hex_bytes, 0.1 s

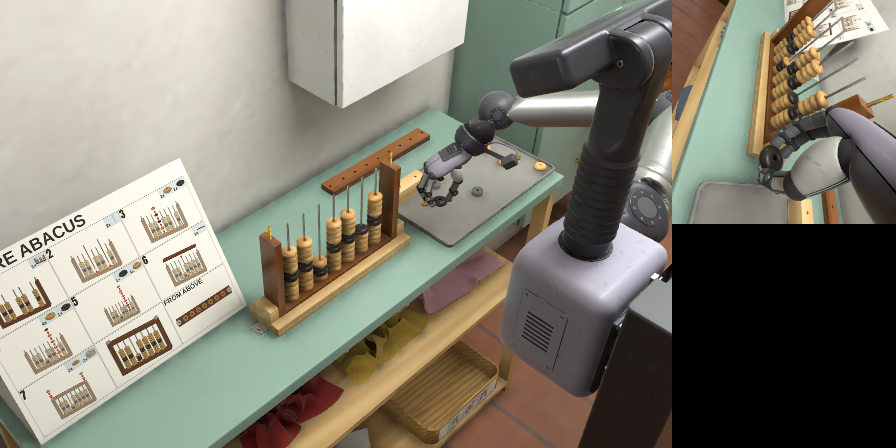R 198 963 1159, 1 100 0, -98 1 -22, 21, tips 12 22 104, 20 57 105, 5 56 105, -9 35 51. Base. Camera 1086, 0 66 75, 100 0 0

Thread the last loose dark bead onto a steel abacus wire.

8388677647FE7FD8F5EBD8008008008008008008008008008008007F4800800800
